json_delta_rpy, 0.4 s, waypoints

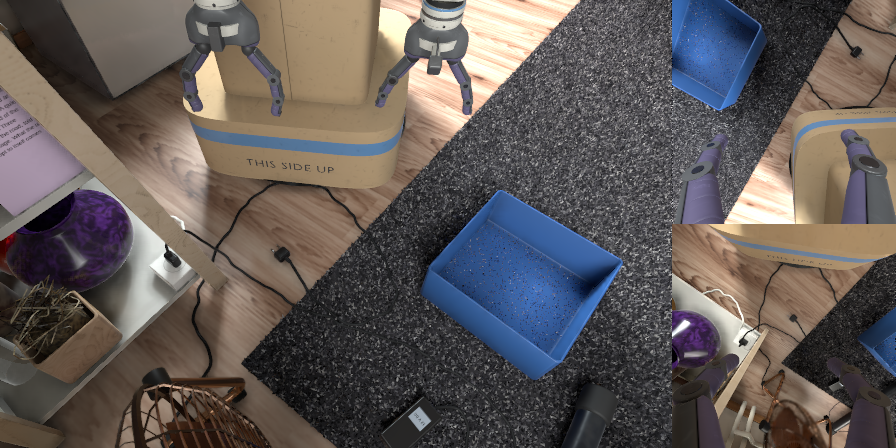R 424 -11 389, 10 -3 -99, -9 100 -4, 102, tips 0 -60 146, 0 59 147. L 304 274 325, 0 0 -100, 0 -100 0, 126, tips 0 75 146, 0 -74 147. Camera 902 217 792, -57 -10 -82, -15 99 -1

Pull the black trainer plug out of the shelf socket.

{"right": {"position": {"x": 32.9, "y": -5.0, "z": -61.7}, "rotation": {"roll": -4.7, "pitch": -12.4, "yaw": 11.5}, "grip": 0.59, "thumb": {"thumb_x": 0.0, "thumb_y": 10.8, "thumb_z": 0.2}, "index": {"index_x": 0.0, "index_y": -19.3, "index_z": 0.1}}, "left": {"position": {"x": -0.1, "y": 0.1, "z": 0.0}, "rotation": {"roll": 0.1, "pitch": -0.1, "yaw": 0.0}}}
